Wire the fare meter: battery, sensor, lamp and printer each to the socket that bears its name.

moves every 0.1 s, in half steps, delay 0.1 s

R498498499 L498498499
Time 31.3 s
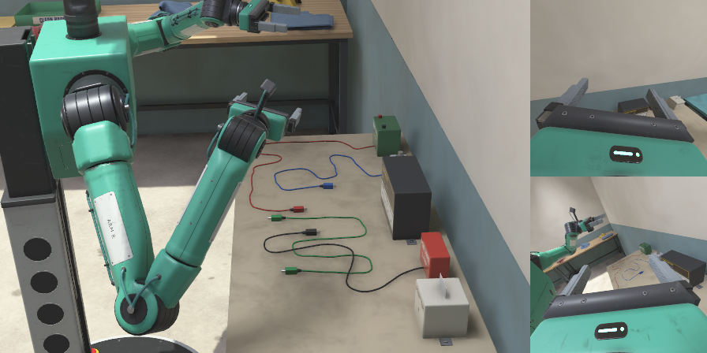C527 R500645620526508596594521473110e437716541 L515629731595507470469511406110e415661818

R497500501
R500502504499500502500
R505508512498498508500e514500508
R509514521498496512500e523502516
R512520532497496517500e529502518
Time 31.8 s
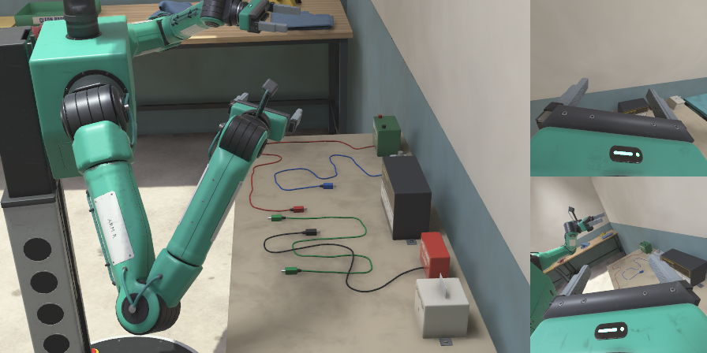C527 R501647622524510597593525474110e440716542 L515629731595507470469512406110e415661818

R516524541494496522500e537500521
R518530549490496526500e544498525
R518536558489496528500e549496528
R518540565487496532500e555496533
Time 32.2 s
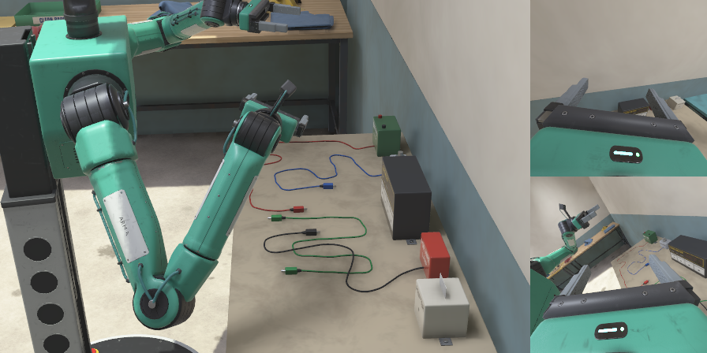C527 R505653632518519596588540475110e449716548 L515629731595507470469511406110e415661818

R516542573481498533500e562490537
R514546581476500535500e565484539
R509552586474500534500e568480543
R506556586470504533500e571476545
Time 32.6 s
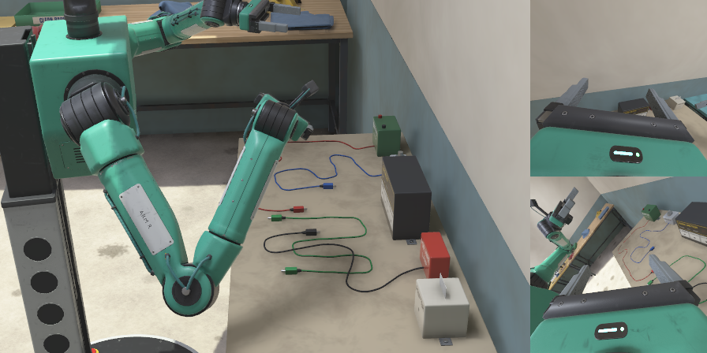C527 R510664649510537592576558469110e463713556 L515629731595507470469511406110e415661818

R505556585464508530500e572470548
R502558582460512526500e572462548
R501560576459514520500e570456547
R501562567458518518500e567452547
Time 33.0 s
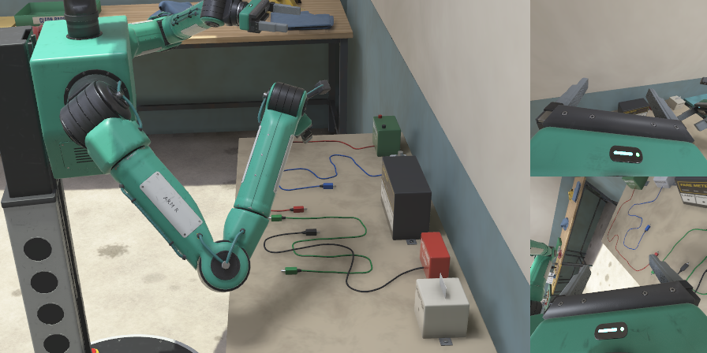C527 R511677668505562578559561447110e479705567 L515629731595507470469511406110e415661818

R503558555457524510500e563450547 L497498498
R505556544457528503500e559446545
R509550533460528498500e553444544
R515544522463530493500e548442541
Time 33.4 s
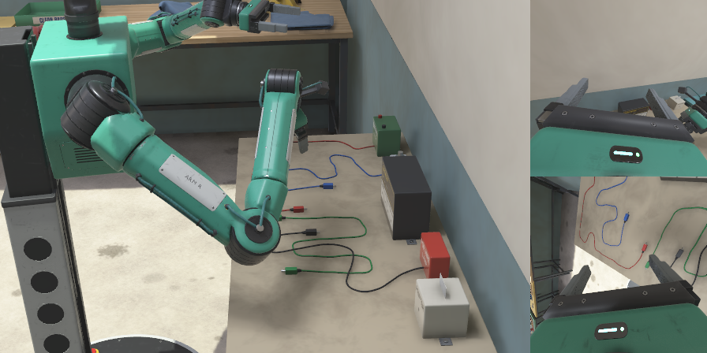C527 R513691680513584552542543420110e492694577 L515630731595507470469511406110e415661818

R520540514466532487500e543442538
R522532506469530485500e536446534
R524524498476528482500e530450528
R524518495479526481500e526452526
